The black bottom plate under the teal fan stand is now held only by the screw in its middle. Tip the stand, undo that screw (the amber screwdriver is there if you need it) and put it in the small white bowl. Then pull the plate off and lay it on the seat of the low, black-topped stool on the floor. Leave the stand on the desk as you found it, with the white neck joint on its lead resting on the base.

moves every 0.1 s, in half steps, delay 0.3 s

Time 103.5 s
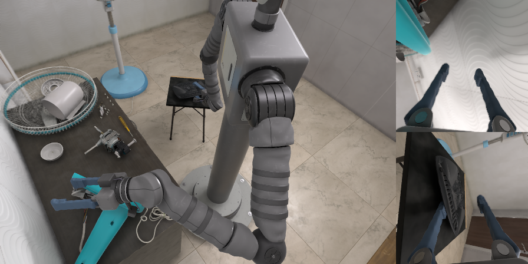C552 R515794571453533582489406532080e528692526 L420666319404528508481458411070e559669288

R500514503472500490500e480458555 L570568459465536536500
R501514499465500488500e481448563 L566582466465536536500
R503514492462500488500e485444564 L562592474467538535500
R505514482461500486500e488444562 L558606484467536535500
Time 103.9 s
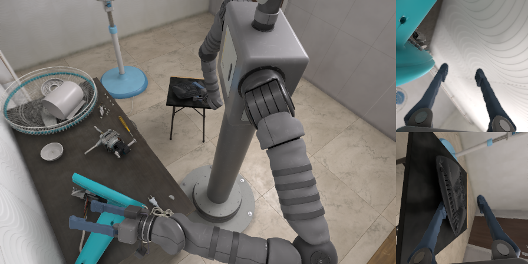C552 R515795572454540579487409538080e526689530 L433672309403510524476433430074e577652281

R509510471461500486500 L553612490467536532500
R514490458465500488500 L544610498471532528500
R517468450471500491500e497436556 L534600502476528524500
R517444453478500493500e510428563 L524578506482522516500
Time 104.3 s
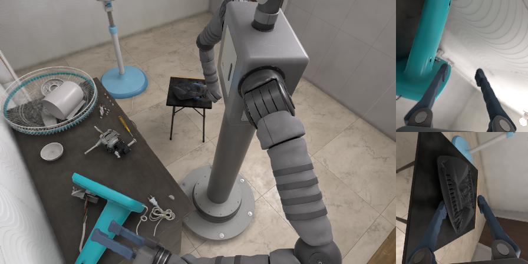C552 R515798571458559569480420557080e523680541 L444689303411497545479415452074e576651280

R514424461483500496500 L518554505488516511500
R509404474489500497500 L508530503
R505394482490498498500 L504514502
R503398489493498498500
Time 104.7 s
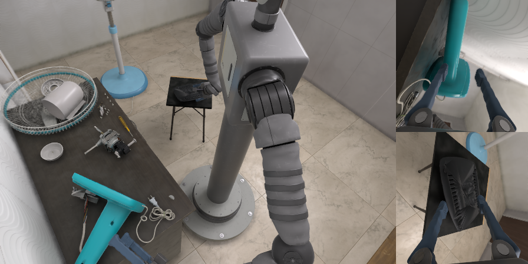C552 R518794562463574556475434571080e522668551 L451707303421492561487406469074e567663285

R503410492494500500500
R502430493496500498500
R502452496497500500500
R501474499
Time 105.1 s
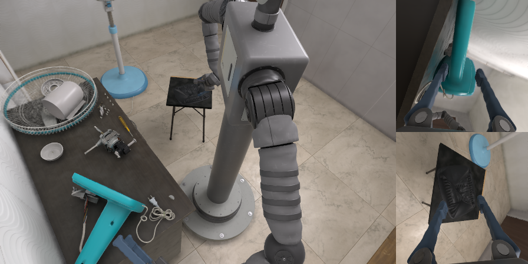C552 R520776558465579551474440575080e525652562 L452711303423492564487405472074e564666286

hold
hold
hold
hold
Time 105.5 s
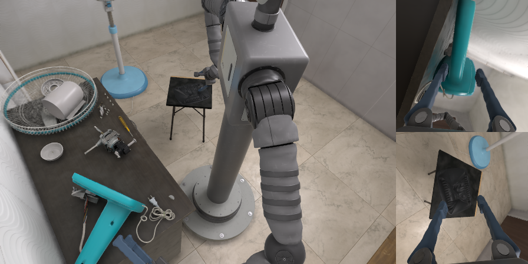C552 R520766557465580549474442577080e527643566 L452711303423492564487405472074e564665286

hold
L490500509499500501500
L476502518
L458504534
L446506545
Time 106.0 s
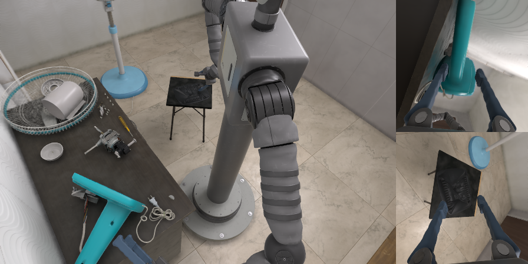C552 R520766557465580549474441577080e528643566 L452711303423492564487405472074e564665286

L437504553
L437504553
L446504545
L460504533
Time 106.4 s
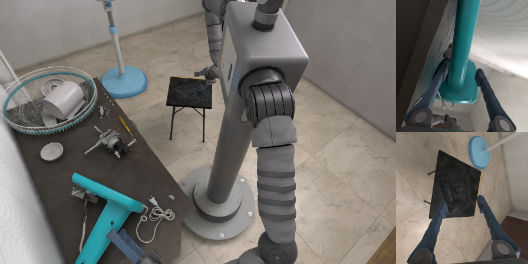C552 R520766557465580549474441576080e528643566 L445711310424491564488405473074e561668288

L476502518
hold
hold
L501500501500500500461
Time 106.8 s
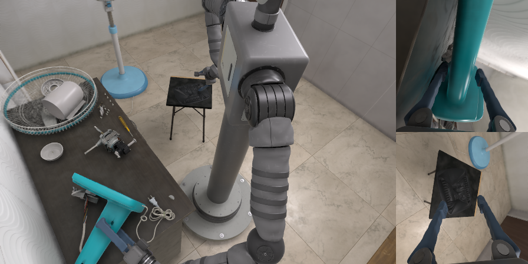C552 R520766557465580549474441576080e528643566 L435712317424491564488405473074e555673291

hold
L500500500
hold
hold
hold
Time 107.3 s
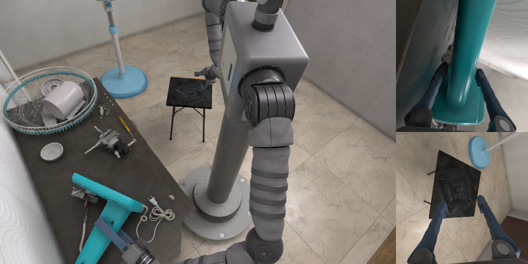C552 R520766557465580549474441576080e528643566 L435712318423492564488405473073e554673291

hold
hold
hold
hold
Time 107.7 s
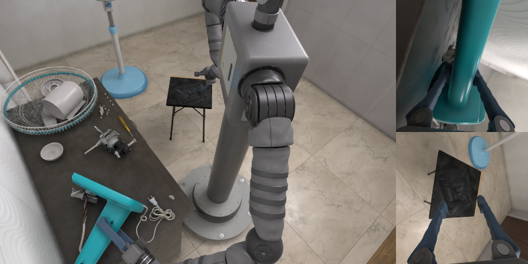C552 R520766557465580549474441576080e528643566 L435712318424492564487405473049e554673291

hold
hold
hold
hold
hold
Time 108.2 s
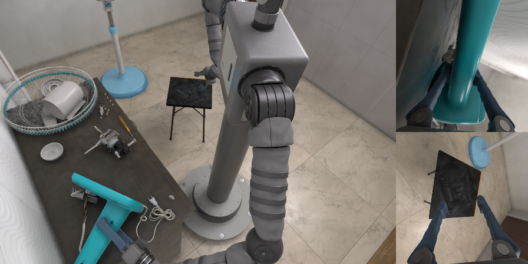C552 R520766557465580549474441576080e528643566 L435712318423492564488404473049e554673291

hold
L501490504494500502500
L505484509488500505500
L509474516478500511500
L513466523471500515500
L512460529465500518500
L515458532463502519500
